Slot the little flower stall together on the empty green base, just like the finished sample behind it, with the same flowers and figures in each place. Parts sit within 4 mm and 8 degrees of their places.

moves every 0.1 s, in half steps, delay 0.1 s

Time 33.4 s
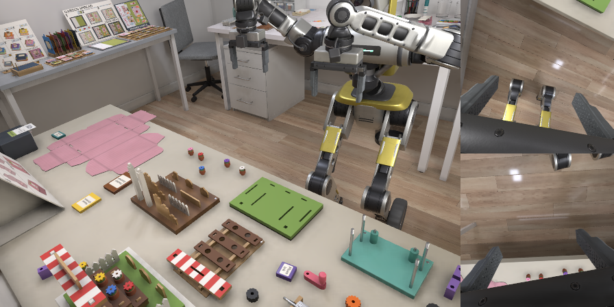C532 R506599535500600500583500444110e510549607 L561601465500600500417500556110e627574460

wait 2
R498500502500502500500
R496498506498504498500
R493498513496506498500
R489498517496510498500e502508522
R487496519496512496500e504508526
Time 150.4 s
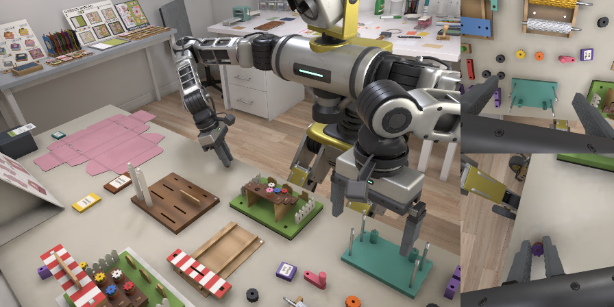C532 R483649472533594490471500404018e454580547 L544607350500600500437500578110e614570356

R507430483
R512422471500506500500
R513438463500528500500e490474479
R515462457500554498500e493480483
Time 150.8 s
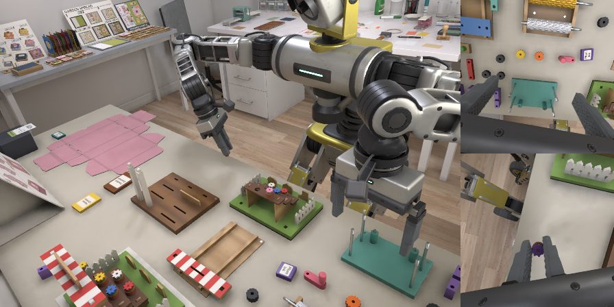C532 R484635469532594489469500405018e453577546 L544607350500600500437500578110e614570356

R516478451500566498500e490486477
R516484445500568500500e485486465
R519488438500568500500e482484443
R521490434500568500500e478482429
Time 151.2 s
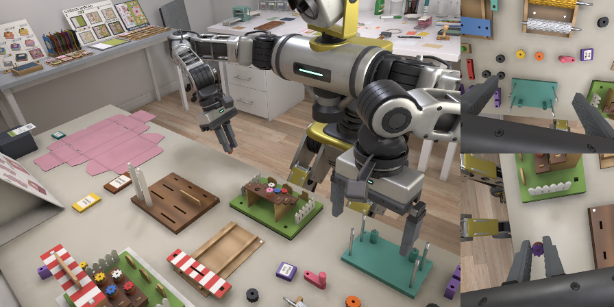C532 R487629458525594477431500428018e451573540 L545607350500600500437500578110e614570356

R521490432498568500500e482476417
R521492434498568500500e485474411
R519492434498568500500e492474400
R519492436500568500500e500476392
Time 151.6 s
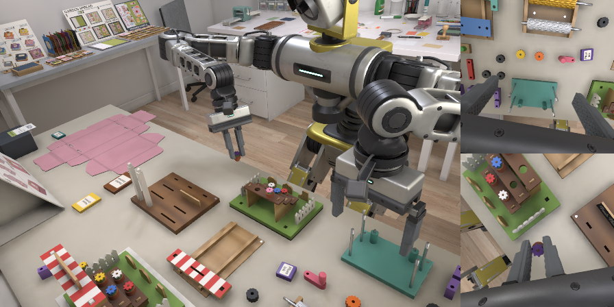C532 R492627444510594468405500470018e447568522 L544607350500600500437500578110e614570356

R519492436500568500500e507476389
R519492436500570500500e517474388
R519492438500570500500
R519492440498568500500
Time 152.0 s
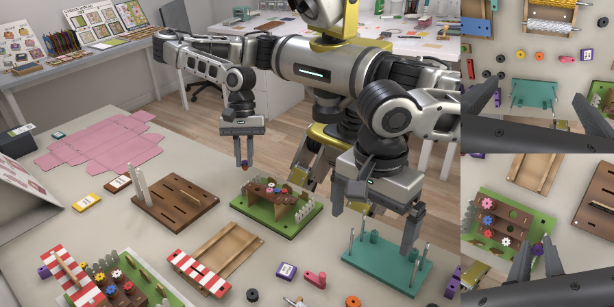C532 R496626430493594467402499521018e448562497 L544607350500600500437500578110e614570356

R516492451498566500500
R513496461500560500500
R512512469500538500500
R508524477498516500500
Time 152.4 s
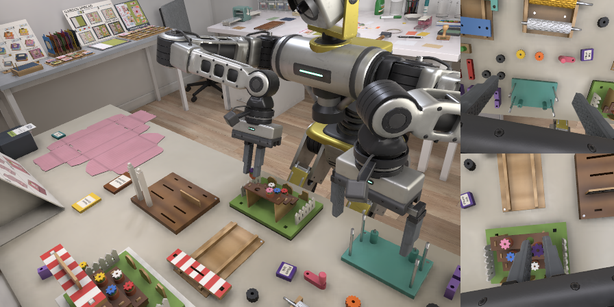C532 R499624419478594474423499564018e456560478 L544607350500600500437500578110e614570356

R503524488
R502516496
hold
hold
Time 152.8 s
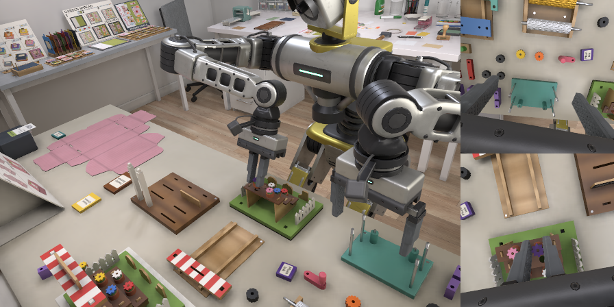C532 R500629416476594475428500570018e458562473 L544607350500600500437500578110e614570356

hold
R500504500
R500508500
R500510500
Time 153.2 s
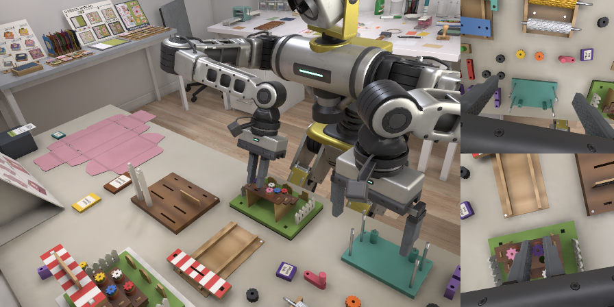C532 R501629416476594475428500569018e458562473 L544607350500600500437500578110e614570356

R500510500
R500508500
R500508500
hold
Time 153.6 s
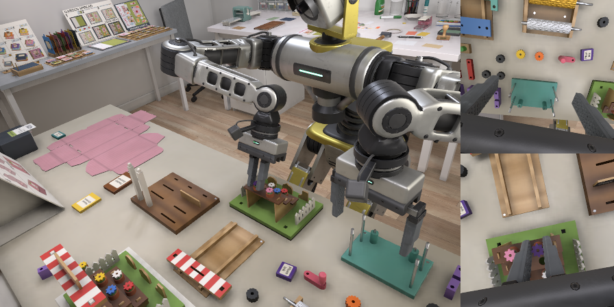C532 R501631416476594475428500569018e458564473 L544607350500600500437500578110e614570356

hold
hold
R500500500502500500515
R500500500500500500507
hold
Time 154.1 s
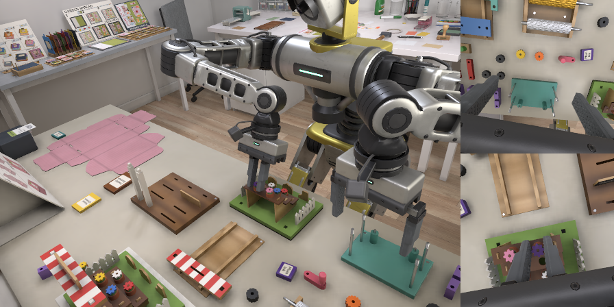C532 R501632416476594476428499569032e458564472 L544607350500600500437500578110e614570356

hold
R498488500
R496466502
R478454504502500498500e492472527
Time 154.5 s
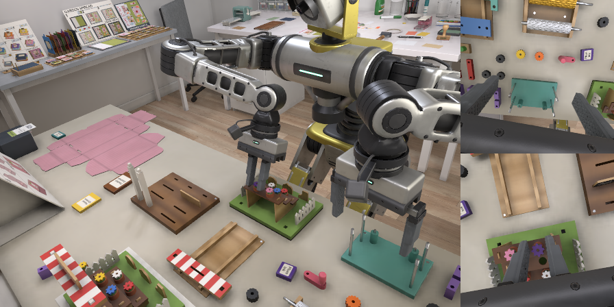C532 R500630416476594475428500569025e458563473 L544607350500600500437500578110e614570356

R451456510506500494500
R425464514509500491505
R411476517509500491500
R405484519509500491500
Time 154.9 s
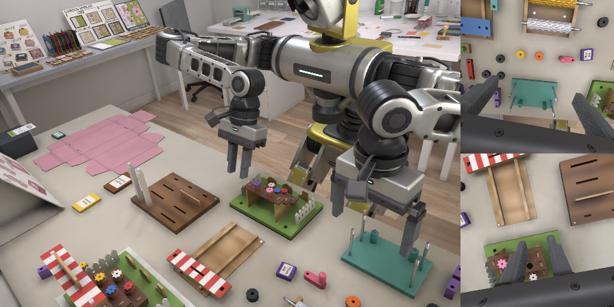C532 R488621418480596480428500569030e454559482 L544607350500600500437500578110e614570356

R403486520509500491500
R403486520509500491500
R403486520509500491500
R403486520509500491500
